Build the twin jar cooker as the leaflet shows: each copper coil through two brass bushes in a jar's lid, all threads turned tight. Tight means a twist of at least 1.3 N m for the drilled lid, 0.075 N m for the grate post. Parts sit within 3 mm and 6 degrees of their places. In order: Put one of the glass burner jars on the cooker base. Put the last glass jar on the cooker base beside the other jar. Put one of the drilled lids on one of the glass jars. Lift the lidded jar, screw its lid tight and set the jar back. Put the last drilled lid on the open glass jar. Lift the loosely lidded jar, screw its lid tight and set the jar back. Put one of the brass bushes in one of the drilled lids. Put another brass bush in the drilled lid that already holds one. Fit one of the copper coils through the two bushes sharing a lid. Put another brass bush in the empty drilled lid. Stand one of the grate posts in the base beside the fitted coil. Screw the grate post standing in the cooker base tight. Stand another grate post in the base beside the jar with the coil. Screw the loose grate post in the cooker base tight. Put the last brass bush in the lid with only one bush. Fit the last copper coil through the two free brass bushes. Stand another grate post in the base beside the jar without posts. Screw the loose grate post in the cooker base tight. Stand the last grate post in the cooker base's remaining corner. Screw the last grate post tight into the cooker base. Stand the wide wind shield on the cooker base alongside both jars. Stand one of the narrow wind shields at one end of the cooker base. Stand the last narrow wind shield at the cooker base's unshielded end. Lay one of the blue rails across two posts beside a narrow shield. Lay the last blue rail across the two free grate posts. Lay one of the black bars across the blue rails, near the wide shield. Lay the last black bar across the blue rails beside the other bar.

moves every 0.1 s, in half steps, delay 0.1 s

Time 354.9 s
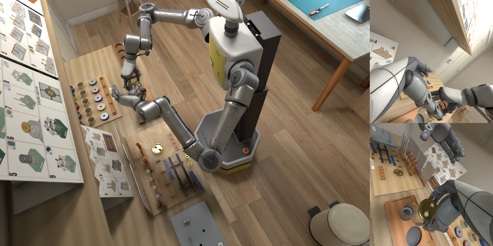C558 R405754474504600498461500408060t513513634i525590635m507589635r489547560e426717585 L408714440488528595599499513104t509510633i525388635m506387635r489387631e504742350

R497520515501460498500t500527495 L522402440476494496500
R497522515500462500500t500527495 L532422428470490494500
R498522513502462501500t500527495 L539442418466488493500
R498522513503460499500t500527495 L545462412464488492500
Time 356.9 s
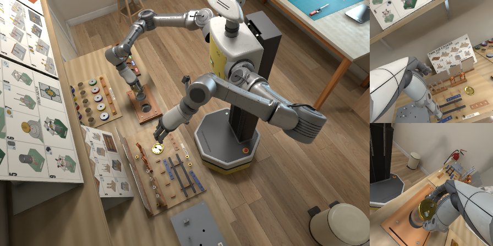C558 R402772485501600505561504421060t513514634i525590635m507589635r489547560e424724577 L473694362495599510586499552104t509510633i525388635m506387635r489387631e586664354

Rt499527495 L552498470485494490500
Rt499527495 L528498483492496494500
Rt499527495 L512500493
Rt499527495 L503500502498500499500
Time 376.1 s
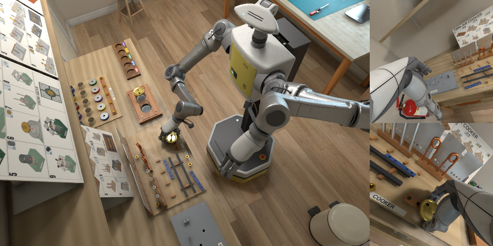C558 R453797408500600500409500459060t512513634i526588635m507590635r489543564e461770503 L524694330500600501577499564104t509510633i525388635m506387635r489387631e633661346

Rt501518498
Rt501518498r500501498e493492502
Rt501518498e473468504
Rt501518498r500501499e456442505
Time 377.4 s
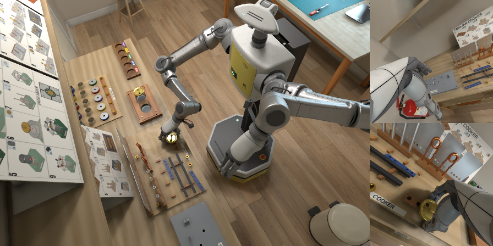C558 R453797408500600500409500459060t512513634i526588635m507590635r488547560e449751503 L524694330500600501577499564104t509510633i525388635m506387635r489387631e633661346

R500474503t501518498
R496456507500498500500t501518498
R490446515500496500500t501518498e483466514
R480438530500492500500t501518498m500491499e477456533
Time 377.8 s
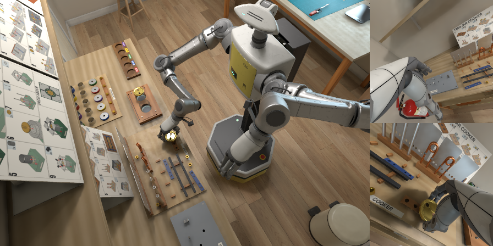C558 R452790409500600500409500458060t512513634i526588635m506590635r488547560e447748504 L524694330500600501577499564104t509510633i525388635m506387635r489387631e633661346

R468428546500488500500t501518498e472448558
R457430563500482500500t501518498
R448442574500480500500t501518498
R441462581500478500500t501518498
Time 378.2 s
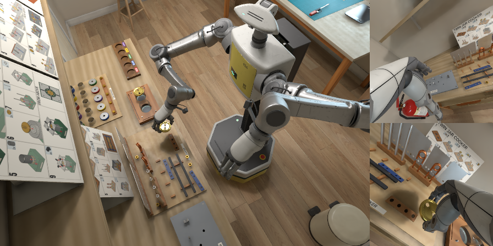C558 R444777420499600500414500448060t512513634i526588635m507590635r488547560e442737520 L524694330500600501577499564104t509510633i525388635m506387635r489387631e633661346

R440482586500478500500t501518498
R437494589498476499500t501518498e511466620 L503498503
R437498589498476499500t500518498e517462615
R437498589500476500500t500518498
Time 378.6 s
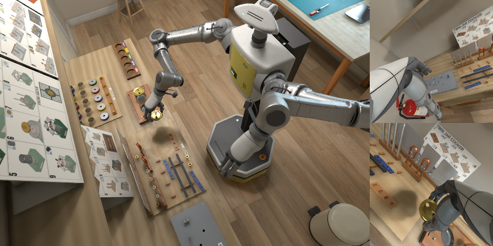C558 R433775436500600500423500436060t512513634i526588635m507590635r488547560e443732538 L524694330500600501577499564104t509510633i525388635m506387635r489387631e633661346

R436498590500476500500t500518498
R436500587500478500500t500518498
R441500581498478499500t500518498
R451498569500482500500t500518498
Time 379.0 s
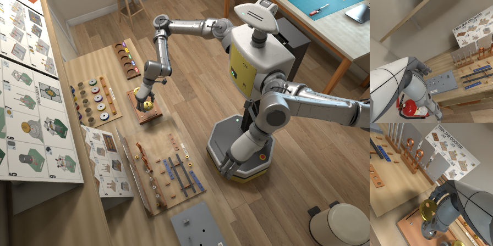C558 R418775455500600500437500423060t512513634i526588635m507590635r488547560e450722563 L525694330500600501577500564104t509510633i525388635m506387635r489387631e633660346

R464498551500488500500t500518498
R480498530500492500500t500518498
R491498513t500518498
Rt500518498
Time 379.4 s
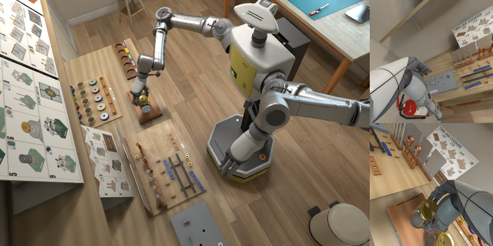C558 R413775462500600500442500418060t512513634i526588635m507590635r488547560e452719568 L524694330500600501577500564104t509510633i525388635m506387635r489387631e633660346

Rt500518498
Rt500518498
Rt500518498
Rt500518498
R504500498t500518498
Rt500518498
Rt500518498m501491499
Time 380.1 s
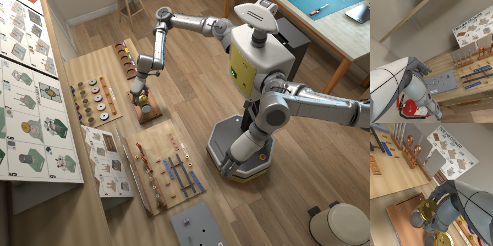C558 R413775462500600500442500419060t512513634i526588635m507590635r488547560e452719568 L524694330500600501577500564104t509510633i525388635m506387635r489387631e633660346

Rt500518498
Rt500518498
Rt500518497
R502504504t500518497
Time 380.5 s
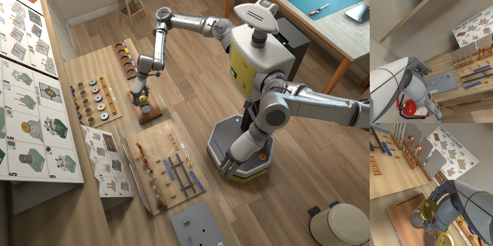C558 R413775462500600500442500419060t512513634i526588635m508590636r488547560e452719568 L524694330500600501577499564104t509510633i525388635m506387635r489387631e633660346

R503510505t500518497m499491498
R503514505500502500500t500518498
R503514503t500518498
R502516501t500518498
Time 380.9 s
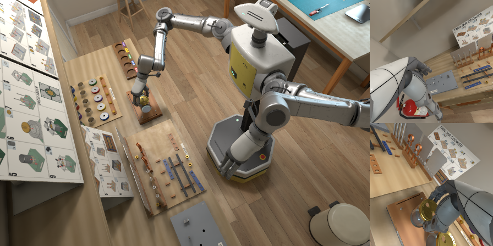C558 R413777462500600500441500419060t512512634i526588635m507589635r488547560e453720568 L524694330500600501577500564104t509510633i525388635m506387635r489387631e633660346

R502514501t500518498
R502512501t500518498
R502510501t500518498
R502508501t500518498
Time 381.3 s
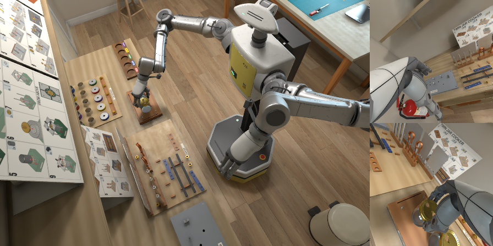C558 R413780462500600500441500419060t512512634i526588635m507589635r488547560e453722568 L524694330500600501577499564104t509510633i525388635m506387635r489387631e633660346

Rt500518498
Rt500518498
Rt500518498
Rt500514499i499493500m500493499
Rt500505500i500498500m500498500
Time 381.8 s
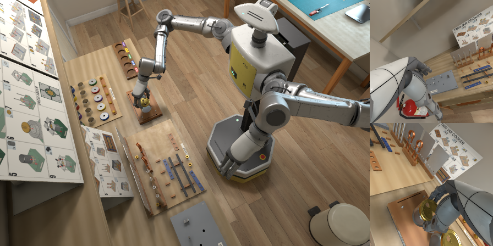C558 R413781462500600500441500419060t512512634i526588635m507589635r488547560e453723568 L525694330500600501577500564104t509510633i525388635m506387635r489387631e633660346

Rt500499500i500501500m500501500
hold
Ri500501500m500501500
R502498501t500499500i500501500m500501500
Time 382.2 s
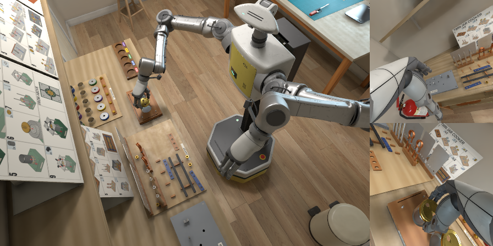C558 R413781462500600500441500419064t512510634i526589635m507591635r488547560e453723568 L524694330500600501577499564104t509510633i525388635m506387635r489387631e633660346

Rt500498500i500503500m500503500
Rt499496500i500503500m500504500
Rt500498500i500503500m500502500r500499502
Rr500499505
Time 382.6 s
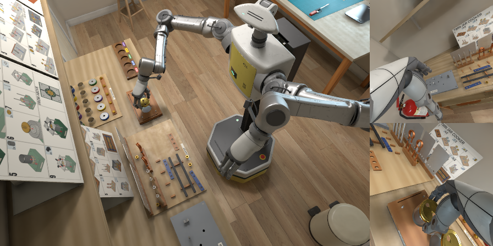C558 R413781462500600500441500419070t512507634i526593635m507594635r488547560e453723568 L524694330500600501577499564104t509510633i525388635m506387635r489387631e633660346

Rr500499506
Rr501499506
Rr501499505
R497500503t500501500i499500500r500498504
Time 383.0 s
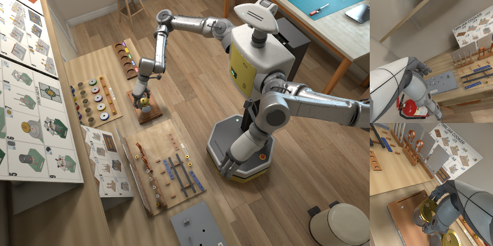C558 R413781462500600500441500419070t512508634i526593635m507594635r489545567e453723568 L524694330500600501577499564104t509510633i525388635m506387635r489387631e633660346

R493500505e497490497
R493500505r500499502e497490497
Re498496499
hold
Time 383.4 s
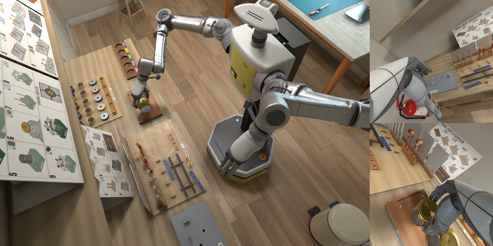C558 R412781463500600500441500419070t512508634i525594635m507594635r489543571e453721568 L524694330500600501577500564104t509510633i525388635m506387635r489387631e633660346

hold
Rt501504500i500496500m500496500
Rt501506500i500495500m500495500
Ri500499500m500495500
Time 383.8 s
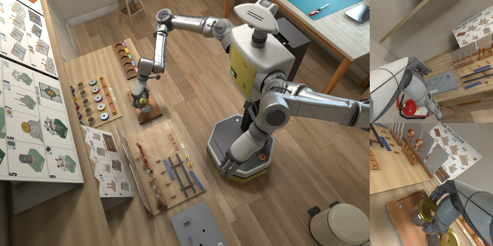C558 R412781463500600500441500419064t512511634i525591635m507591635r489543571e453721568 L524694330500600501577500564104t509510633i525388635m506387635r489387631e633660346

Rt500500501i500501500m500495500
Rt500505500i500497500m500498500
Rt501516499i500492500m500494499r500500497
Rt502526496i499487499m500490497
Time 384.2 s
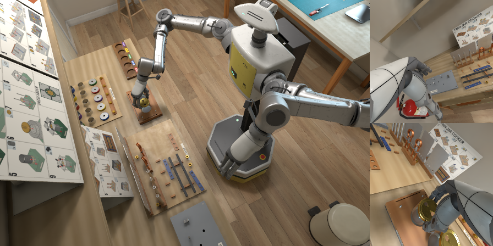C558 R412781463500600500441500419062t512513634i526591635m507590636r489543571e453721568 L524694330500600501577499564104t509510633i525388635m506387635r489387631e633660346

Rt502527496i499486499m499487497r500500497
Rt502527495i499485498m499486497r500500497
Rt502527496i499485499r500500497
Rt502527496r500500497
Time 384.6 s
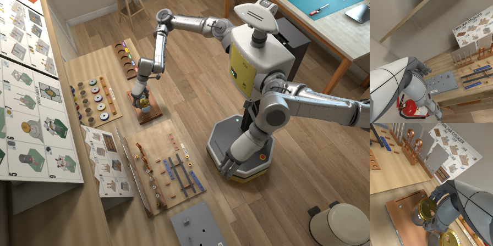C558 R412781463500600500441500419059t513514634i526590635m506588635r489543566e453721568 L524694330500600501577499564104t509510633i525388635m506387635r489387631e633660346

Rt502527495r500501497
Rt502527495r500501497
R502500501500508500500t502527495r500501497
R502504501500524500500t502527495
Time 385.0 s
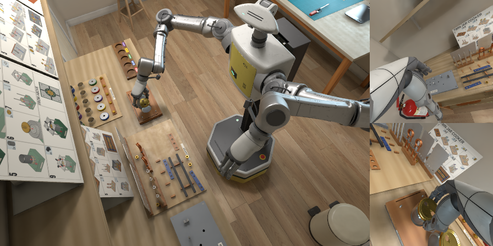C558 R412781463500600500441500419059t513514634i526590635m506588635r489544563e453721568 L524694330500600501577499564104t509510633i525388635m506387635r489387631e633660346

R503506503500536500500t501527495r500501498
R503506503500542500500t501527495
R503504503500542500500t501527495r500502499
R502504501500542500500t501527496
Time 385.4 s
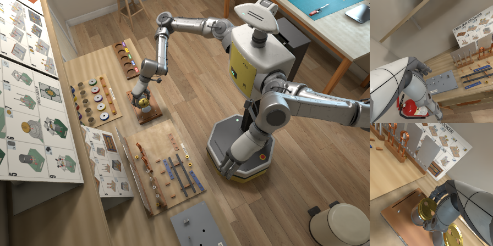C558 R412782463500600500421500439059t513514634i527590635m506588635r489546560e452727566 L525694330500600501577500564104t509510633i525388635m506387635r489387631e633660346

R503504500500542500500t501527496m501488498
R502504501500542500500t501527495
R502504501502542501500t501527495
R503504500502542501500t501527495i497486499
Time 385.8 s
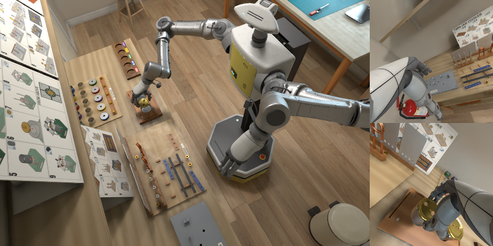C558 R412782463500600500406500465059t513514634i527590635m508588635r489547560e451732561 L525694330500600501577500564104t509510633i525388635m506387635r489387631e633660346

R503504500500540500500t501527495
R502504501500542500500t501527495e487514463
R502504501502534501500t502527495
Rt502527495
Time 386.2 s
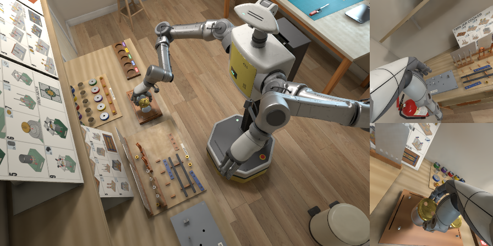C558 R413782463500600499400500491059t513513634i526590636m507588635r489547560e449735555 L525694330500600501577500564104t509510633i525388635m506387635r489387631e633660346

Rt502528495
Rt502527495
Rt502527495
R502494501t502527495 L491498508503502503500
R502476501t502527495 L473498516506504505500
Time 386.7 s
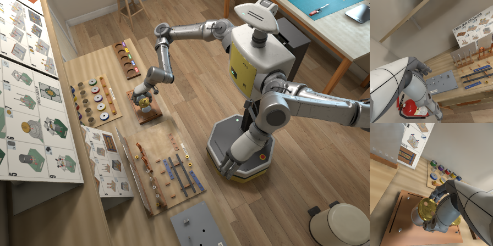C558 R413782463500600500400500493059t513514634i526590636m507588635r489547560e448735554 L525694330500600501577500563104t509510633i525388635m506387635r489387631e633660346

R500458500500500500500t501527495i498485498 L447498528513506509500
R503446497500496500500t501527495 L425500538520508514500
R515446486500486500500t501527495 L413502547523510517500
R528446471500474500500t501527496 L407500550524510518500
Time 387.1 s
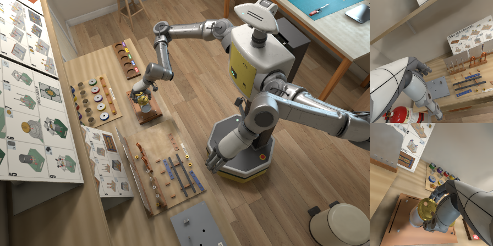C558 R413773462500600500401500489059t513514634i526590635m507588635r489547560e447730554 L509694338492599513581499559104t509510633i525388635m506387635r489387631e619670331

R537450460500464500500t501527496 L406500554526510519500
R541452456498460499500t501527496 L405500558528512519500e380588437
R541454456498458499500t501528495 L408500561528512519500
R541452456498458499500t501528495 L410500565530512518500
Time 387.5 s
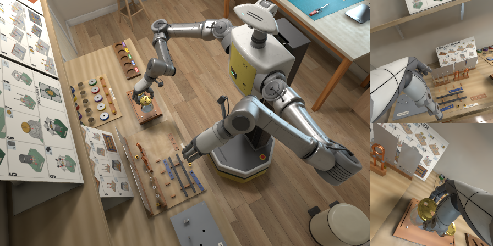C558 R420764454500600500406500466059t512513634i526590635m507588635r489547560e446727552 L492694348483594531585498553104t509510633i525388635m506387635r489387631e601685320

R541452456498458499500t501528495 L412502569530512518500
R541452456500460500500t501528495 L412502569531512519500
R541452456500460500500t501528495e488470477 L416502570531512519500
R541452456498460499500t501528495e488466477 L420502571533512517500
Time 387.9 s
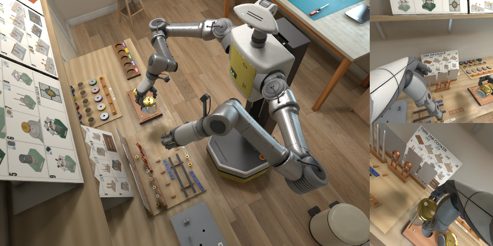C558 R428755444500600501420500441059t512513634i526590635m507588635r489547560e443722548 L473694362476582551589498545104t509510633i525388635m506387635r489387631e581697315

R538454459498462499500t501528495 L427504577535512517500
R531462466498468499500t501528495 L431504581535512517500
R522472477498478499500t501528495 L436504584535512517500
R511486491498490499500t501528495 L443508585535512514500
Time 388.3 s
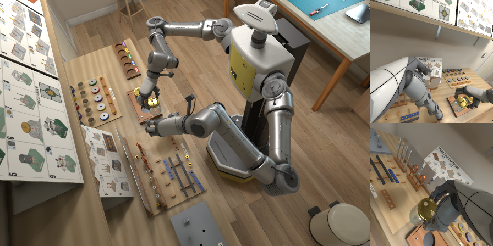C558 R435747436500600500438500422059t512513634i526590635m507588635r489547560e441715543 L455694381474562574594498535104t509510633i525388635m506387635r489387631e559712317

Rt501528495 L447518586535512514500
Rt501528495 L452534587536512513500
Rt501528495 L458556583535512511500
Rt501528495 L467576572531510510500
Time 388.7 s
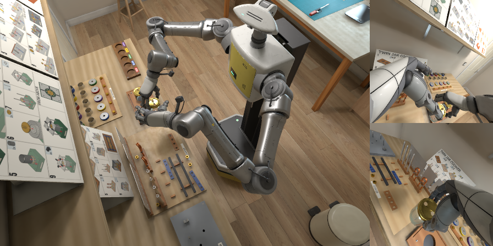C558 R435746435500600500439500421059t512513634i526590635m507588635r489547560e441715543 L446698397476543587596498527104t509510633i525388635m506387635r489387631e549724321

Rt501528495 L475594560525508508500
Rt501528495 L484604549519506506500
Rt501528495 L489610543517506504500
Rt501528495 L492610540516504503500
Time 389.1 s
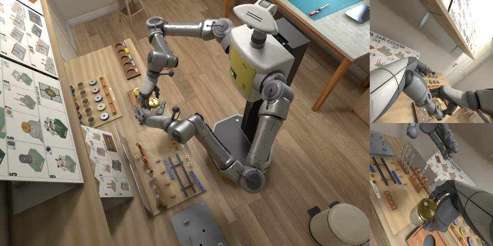C558 R435746435500600500439500421059t512513634i526590635m507588635r489547560e441715543 L440720410481526595598499520104t509510633i525388635m506387635r489387631e545751331

Rt501528495 L492610540516504503500
Rt501528495 L492610540515504505500
Rt501528495 L492606538513504503500
Rt501528495 L491600535513504503500
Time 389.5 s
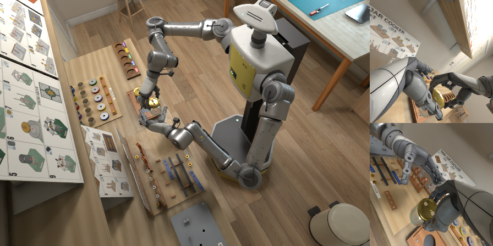C558 R435746435500600500439500421059t512513634i526590635m507588635r489547560e441715543 L438742418483516597599500517104t509510633i525388635m506387635r489387631e549768340

Rt501528495 L494584532511504502500
Rt501528495 L495562525510504501500
Rt501528495 L498536514
Rt501528495 L500514506e499496502
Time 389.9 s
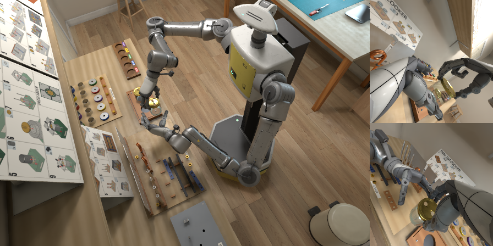C558 R435746435500600500439500421059t512513634i526590635m507588635r489547560e441715543 L437756423486508599599500514104t509510633i525388635m506387635r489387631e550773345

Rt501528495 Le498494499
R504498501t501528495
Rt501528495
Rt501528495
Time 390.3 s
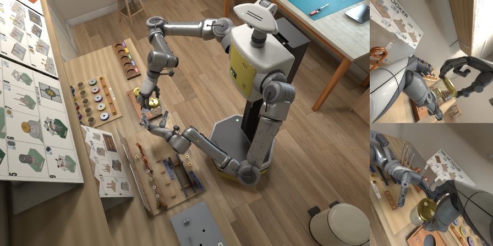C558 R435746435500600500439500421059t512513634i526590635m507588635r489547560e441715543 L437756423486509599599500514104t509510633i525388635m506387635r489387631e550773345

Rt501528495 L503498500
Rt501528495 L504498498
Rt501528495
Rt501528495
Rt501528495
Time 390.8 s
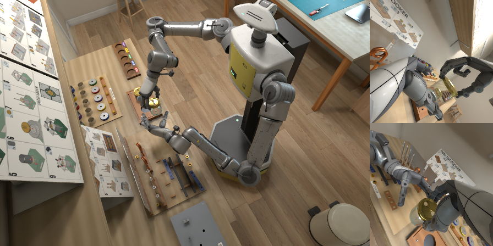C558 R435746435500600500439500421059t512513634i526590635m507588635r489547560e441715543 L437756422486509599599500514104t509510633i525388635m506387635r489387631e550773344

Rt501528495
Rt501528495 L502498504
Rt501528495 L502498520
Rt501528495 L500502540
Rt501528495 L497504558
Rt501528495 L495504564
